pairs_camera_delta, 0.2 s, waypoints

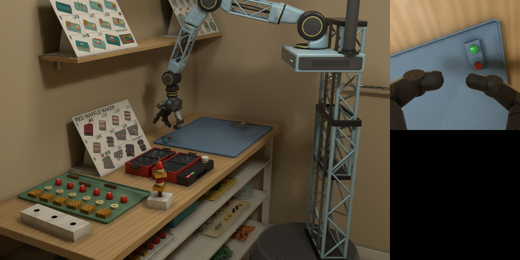R -125 -13 2527, 0 95 30, -64 -23 73, 30, tips 0 -28 158, 30 125 157, 0 25 160, -30 125 157. Camera 825, 0 -96 -29

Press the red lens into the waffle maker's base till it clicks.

position x=-20 y=+11 z=+50 rotation rx=-0.5 ry=-5.1 rz=-2.1 grip=+1 thumb thumb_x=+0 thumb_y=+0 thumb_z=+1 index index_x=+0 index_y=+1 index_z=-1 middle middle_x=+0 middle_y=+0 middle_z=+0 ring ring_x=+0 ring_y=+0 ring_z=+0
